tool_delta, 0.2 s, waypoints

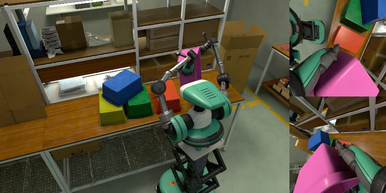R 369 937 1584, -62 34 -70, -48 54 69, 0, tips 60 98 79, 23 73 98, 5 79 102, -13 71 97, -30 62 86. L 299 932 1437, 18 45 88, 28 -88 39, 0, tips 59 -98 79, 23 -71 99, 5 -78 101, -13 -71 95, -30 -62 86. Base. Camera 1401, -2 65 76, 100 3 0

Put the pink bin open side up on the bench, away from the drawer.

R503495509502500499500t500500500i500498500m500497500r500498500l500500500 L502503508498502499500t501501501i500500500m500503500r500503500l500500500 B500500500
